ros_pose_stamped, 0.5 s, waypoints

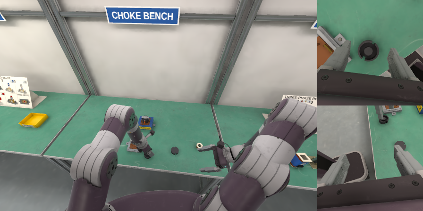R 294 -251 226, 17 77 -62, 98 -17 5, 94. L 449 32 68, 16 -24 -96, -86 -51 -1, 78. Base. Camera 25 -8 889, 72 -5 -69, -7 -100 0
right_pose: {position: {x: 0.2935, y: -0.2506, z: 0.2264}, orientation: {x: -0.681, y: -0.587, z: -0.351, w: 0.262}}
right_gripper: {position: 0.0940}
left_pose: {position: {x: 0.4493, y: 0.0316, z: 0.0682}, orientation: {x: 0.860, y: -0.490, z: 0.130, w: 0.066}}
left_gripper: {position: 0.0778}
base: {forward: 0.0000, left: 0.0000, turn_left: 0.000}

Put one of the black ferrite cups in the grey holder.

right_pose: {position: {x: 0.2936, y: -0.2506, z: 0.2264}, orientation: {x: -0.681, y: -0.587, z: -0.351, w: 0.262}}
left_pose: {position: {x: 0.4463, y: 0.0367, z: 0.0233}, orientation: {x: 0.856, y: -0.496, z: 0.127, w: 0.069}}
base: {forward: -0.0001, left: 0.0000, turn_left: 0.000}
